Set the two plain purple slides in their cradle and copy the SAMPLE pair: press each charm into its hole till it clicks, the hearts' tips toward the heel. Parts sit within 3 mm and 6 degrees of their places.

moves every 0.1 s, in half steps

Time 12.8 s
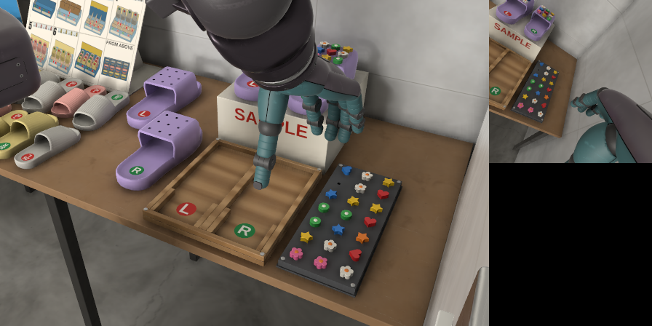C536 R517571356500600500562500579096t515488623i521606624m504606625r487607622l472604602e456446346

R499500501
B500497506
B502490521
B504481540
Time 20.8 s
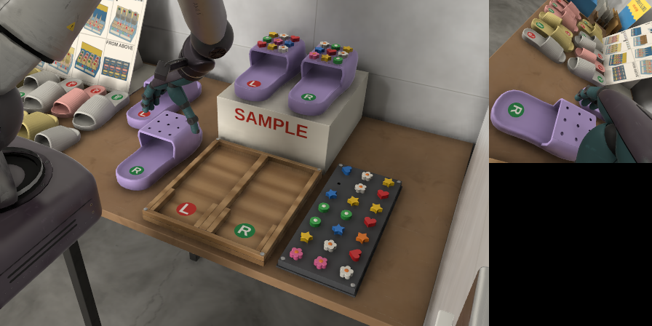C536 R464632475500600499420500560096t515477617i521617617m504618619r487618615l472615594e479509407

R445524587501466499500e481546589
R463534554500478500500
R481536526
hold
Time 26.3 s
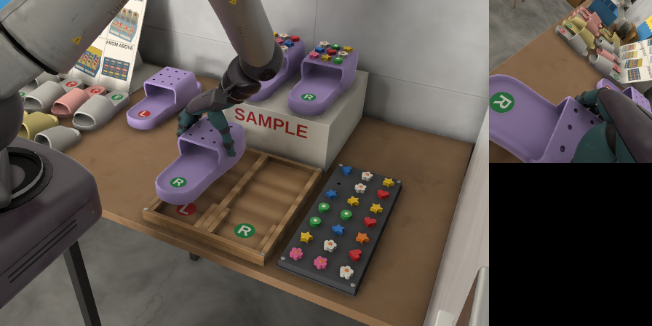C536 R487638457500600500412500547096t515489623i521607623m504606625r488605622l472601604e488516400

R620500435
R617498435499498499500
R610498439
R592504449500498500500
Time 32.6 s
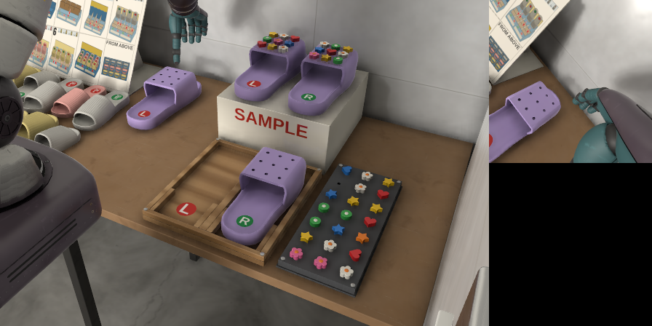C536 R466616528493600500513501599096t515483620i521611621m504611622r487612619l472609599e444510435

R438554604503548500500
R447574587503544500500
R457588571503540500500
R470588550501530499500
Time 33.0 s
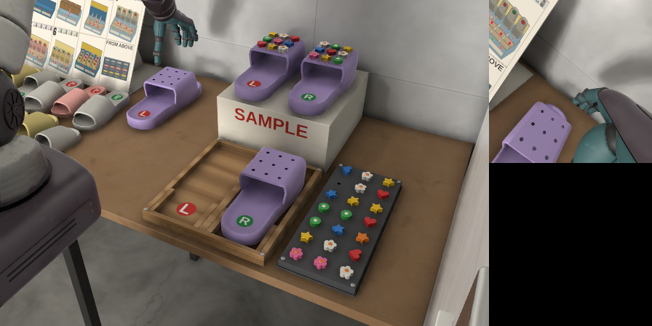C536 R456627545492600502538501593096t515483620i521611621m504611622r487612619l472609599e424525449

R485578528501518499500
R494556511e472558523
R500530500501504499500e487532512
R500512497
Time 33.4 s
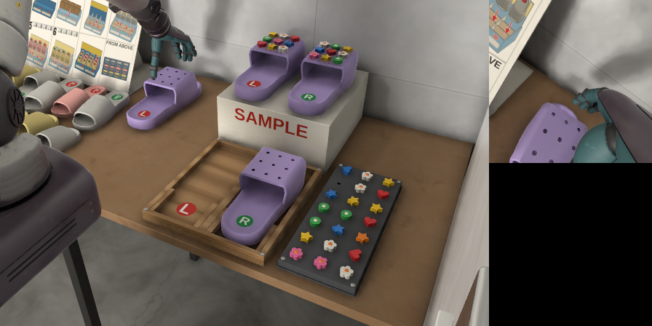C536 R454638549493600503545500589096t515483620i521611621m504611622r487612619l472609599e417536454

hold
hold
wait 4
R503498497
hold
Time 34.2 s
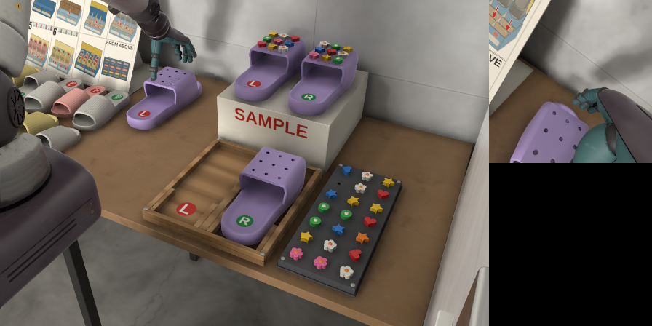C536 R454638549493600504546500589096t515483620i521611621m504611622r487612619l472609599e417536455

hold
R502498496
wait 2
R500514497
R500532497
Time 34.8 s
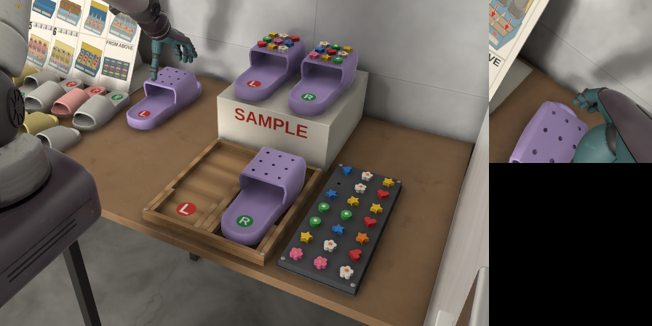C536 R454638548493600504546500589096t515483620i521611621m504611622r487612619l472609599e417536455

R500544497
R501542499
R501526499
hold
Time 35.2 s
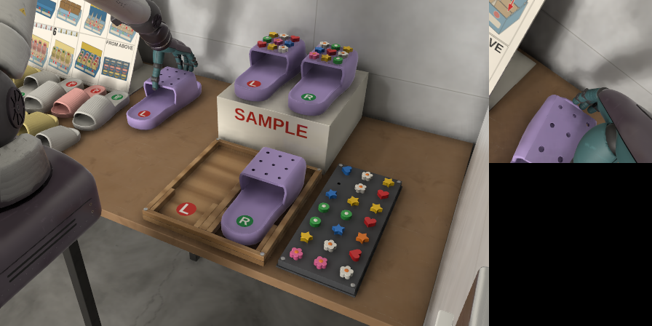C536 R454645548493600503546500589096t515483620i521611621m504611622r487612619l472609599e418541456

R500502497
hold
hold
Rt500510505i500491505m500489503r500489503l501487507
hold
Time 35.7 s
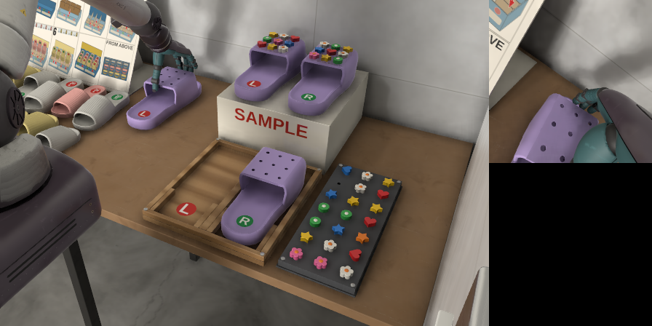C536 R454646548493600504546500589096t515484621i521610622m504609623r487610619l472607601e418541456

Rt500510503i500488503m500490502
Rt500502501i500501500m500488501r500487501l500498501
Rt500504501i500499500m500499500r500498500l500501500
Rt500513503i500496501m500499500r500498500
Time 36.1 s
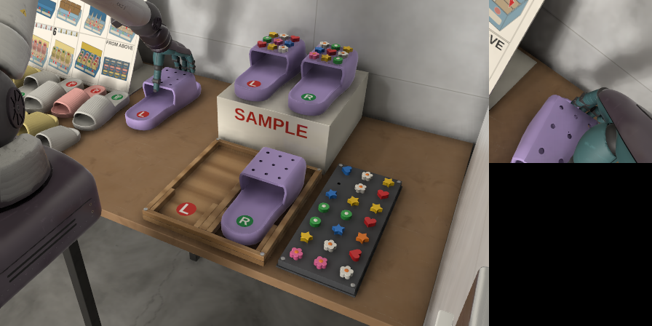C536 R454646548493600504546500589096t516486622i521606624m504598625r487599621l473598606e418541456

Rt499525505i500488503m501500500r501499500
Rt499526505m500497501
Rt499529505i500487503m500493500r501497501l500497501
Rt500527505
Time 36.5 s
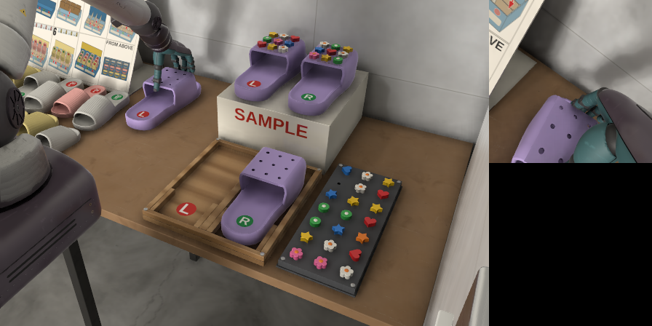C536 R454646548493600504546500589096t515488623i521603625m504598626r488600621l473596606e418541456

hold
Rr500498500
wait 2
R502482496
R502464496
